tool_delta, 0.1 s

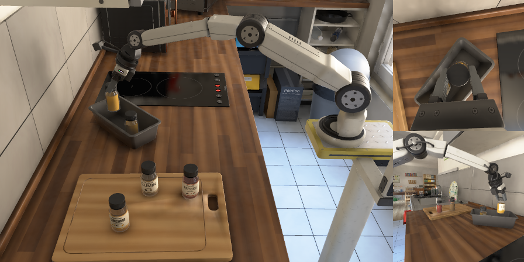R -267 563 1046, -54 84 0, 0 0 100, 36. Camera 1627, 1 58 82, 100 -2 0

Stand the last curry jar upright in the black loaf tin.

R484500525500500500490
